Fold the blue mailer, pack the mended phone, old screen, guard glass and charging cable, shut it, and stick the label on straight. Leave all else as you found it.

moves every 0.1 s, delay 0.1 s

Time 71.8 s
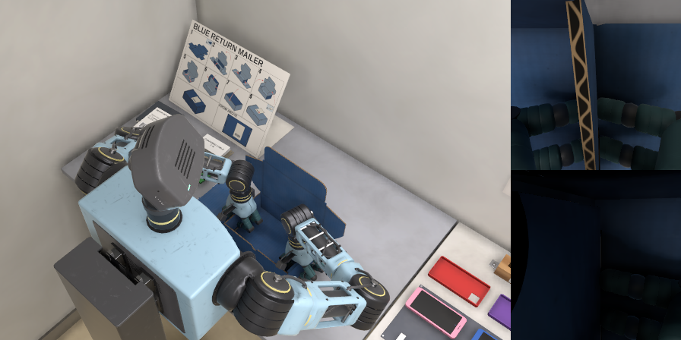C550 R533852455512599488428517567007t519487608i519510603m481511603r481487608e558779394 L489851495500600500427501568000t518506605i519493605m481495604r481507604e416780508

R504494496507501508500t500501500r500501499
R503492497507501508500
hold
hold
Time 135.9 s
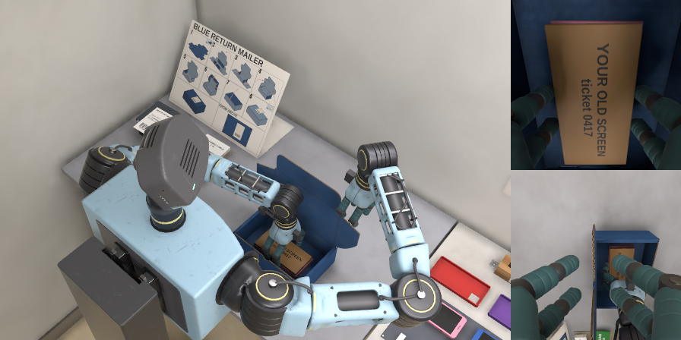C550 R560782456493599507433500426030t519477631i519523631m481523631r481477631e573747379 L519841467500600500567500574075t519544631i519453631m481454631r481545631e449779498

L493465500t500510500i500492500m500491500r500510500
L487457503m500496500
L476457511
L465463521
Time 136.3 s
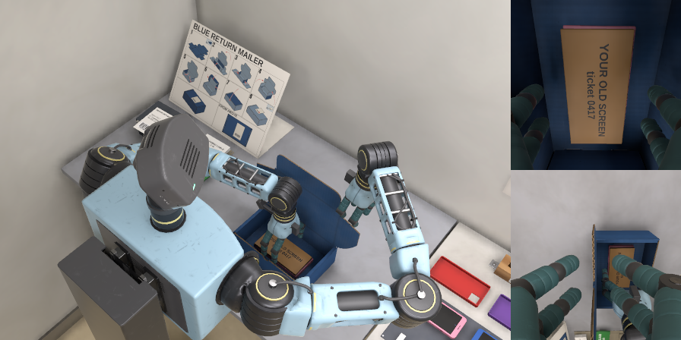C550 R560782456493599507433500426030t519477631i519523631m481523631r481477631e573747379 L517831468501600500567499574096t519556631i519444631m481444631r481556631e446776502

L453475533
L446485543
L441492550
L440495553
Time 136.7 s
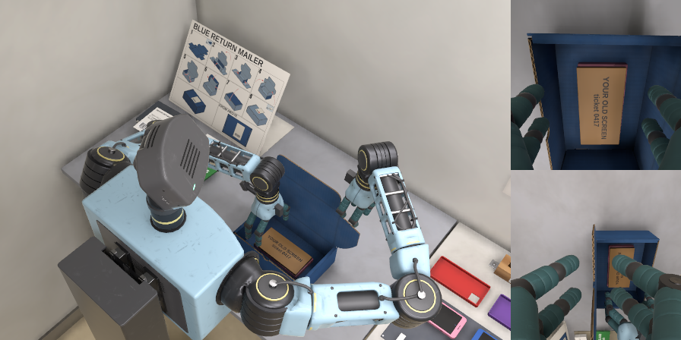C550 R560782456493599507433500426030t519477631i519523631m481523631r481477631e573747379 L503822478501600500567499574097t519556631i519444631m481444631r481556631e429772511

L440496553
L440497554
L442498555501501501500
L444499558
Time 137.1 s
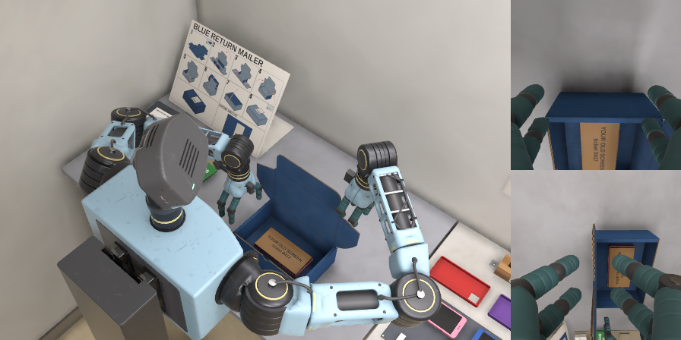C550 R560782456493599507433500426030t519477631i519523631m481523631r481477631e573747379 L484821496501600500567499574097t519556631i519444631m481444631r481556631e406766515

L449500561501501501500
L452502563500501501500
L455504565500501501500
L456504565
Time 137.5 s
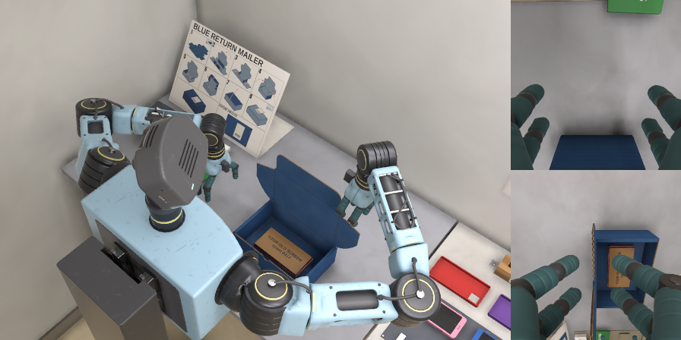C550 R560782456493599507433500426030t519477631i519523631m481523631r481477631e573747379 L468822515501600500568500573097t519556631i519444631m481444631r481556631e390758513

L456504566501501500500
L456504565501501500500
L457504563
L460503559501501500500
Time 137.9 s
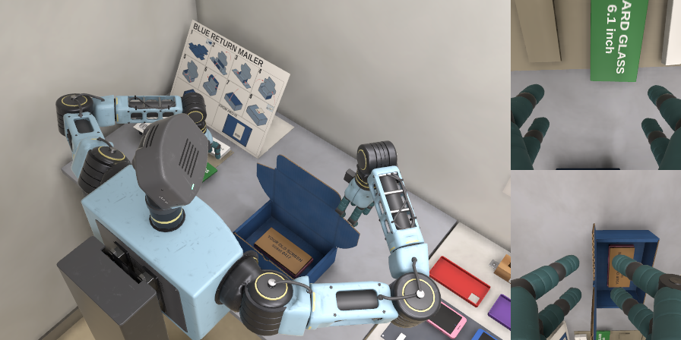C550 R560782456493599507433500426030t519477631i519523631m481523631r481477631e573747379 L454823537501600499569500573097t519556631i519444631m481444631r481556631e382753510

L467502548
L477502535
L487501520
L494500508
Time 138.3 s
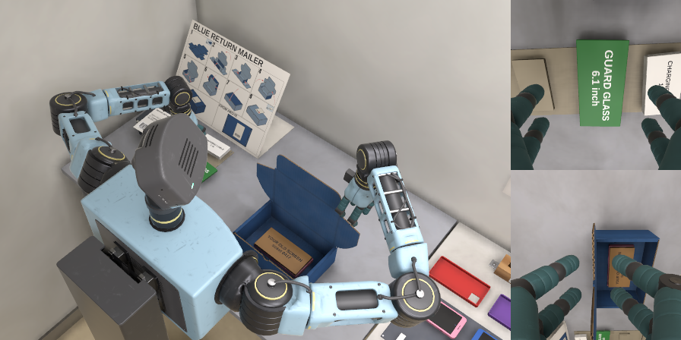C550 R559782456493599507433500426030t519477631i519523631m481523631r481477631e573747379 L443824552501600499569500572097t519556631i519444631m481444631r481556631e381753510

hold
hold
hold
hold
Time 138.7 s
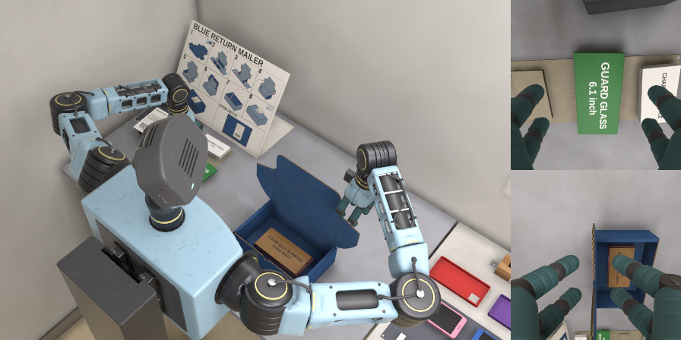C550 R560782456493599507433500426030t519477631i519523631m481523631r481477631e573747379 L443825553500600500569500572097t519556631i519444631m481444631r481556631e381753510

L500499499
L501499498
hold
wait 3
L507512494t500496500i500504500m500504500r500496500
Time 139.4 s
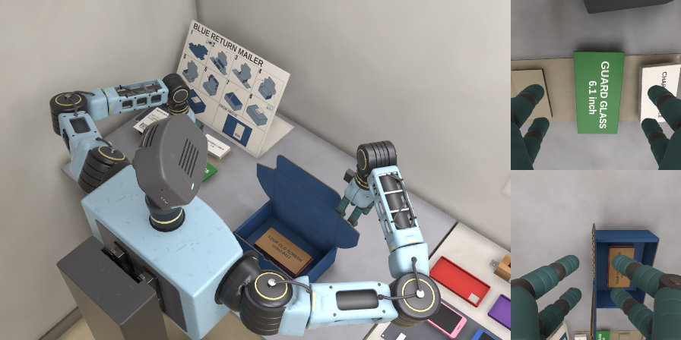C550 R560782456493599507433500426030t519477631i519523631m481523631r481477631e573747379 L443824553500600500569500572097t519556631i519444631m481444631r481556631e381753510

L513524489e512508505
L517534486t500499500i500501500m500501500r500499500
L516535487501500501500t500496501i500506501m500506501r500494501
L512532490t500499500i500500499m500499500r500501500
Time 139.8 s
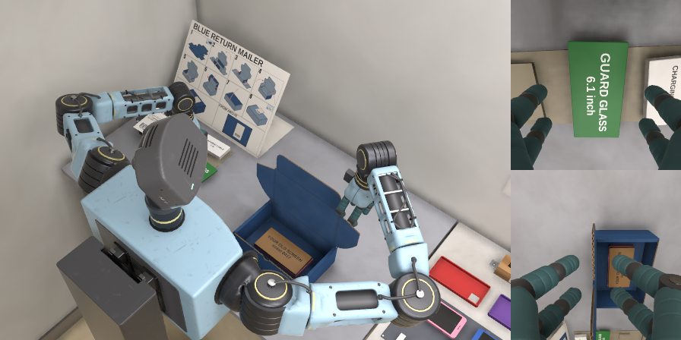C550 R560782456493599507433500426030t519477631i519523631m481523631r481477631e573747379 L447833550500600500569500572090t519553631i519447631m481447632r481553631e385756511

L506528494t500496501i500505501m500505501r500495501
L502525496t500493501i500510501m500510501r500490501
L500522498t500501499i500499499m500500499r500501499
L499516499t500503499i500497499
